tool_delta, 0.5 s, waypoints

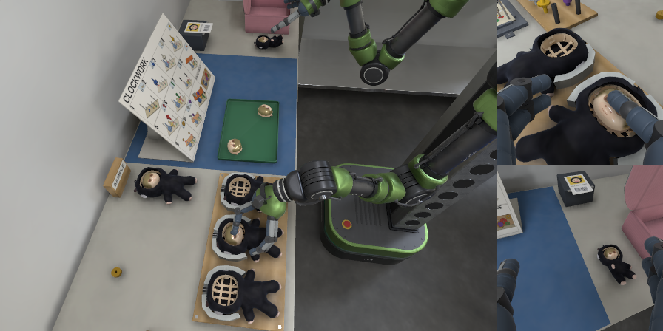R 114 556 1000, -72 57 39, 40 -13 91, 126, tips 0 -75 146, 12 74 147, -12 74 147. L -16 692 223, -53 55 -65, -71 14 70, 59, tips 0 38 145, 12 -38 147, -12 -38 147. Camera 775, -1 84 54, 100 1 0

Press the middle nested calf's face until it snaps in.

R500499500 L492501504501499501503t500503501i500500500m500500500
